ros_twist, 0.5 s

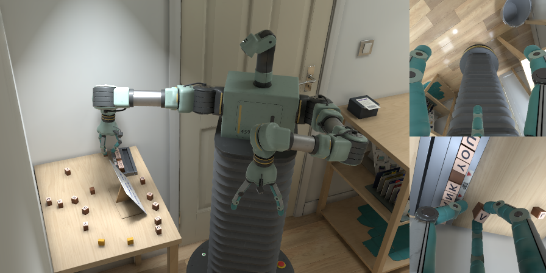R -53 -659 73, 16 -7 -99, 38 -92 12, 27, tips 0 -26 147, 17 9 147, -17 9 146. L 487 21 358, 0 0 -100, 50 -87 0, 142, tips 0 82 147, 71 -41 147, -71 -41 147. Base. Camera 1648 -18 1361, -82 -10 -56, -14 99 4

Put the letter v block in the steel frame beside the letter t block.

right_twist: {linear: {x: -0.103, y: 0.080, z: -0.001}, angular: {x: -0.03, y: -0.19, z: -1.87}}
right_gripper: {position: 0.013}
right_thumb: {thumb_x: 0.000, thumb_y: 0.000, thumb_z: 0.000}
right_index: {index_x: 0.000, index_y: 0.000, index_z: 0.000}
right_middle: {middle_x: 0.000, middle_y: 0.000, middle_z: 0.000}
left_twist: {linear: {x: -0.001, y: 0.000, z: 0.000}, angular: {x: 0.00, y: 0.00, z: 0.00}}
left_gripper: {position: 0.142}
left_thumb: {thumb_x: 0.000, thumb_y: 0.000, thumb_z: 0.000}
left_index: {index_x: 0.000, index_y: 0.000, index_z: 0.000}
left_middle: {middle_x: 0.000, middle_y: 0.000, middle_z: 0.000}
cmd_vel: {linear: {x: 0.000, y: 0.000}, angular: {z: 0.000}}
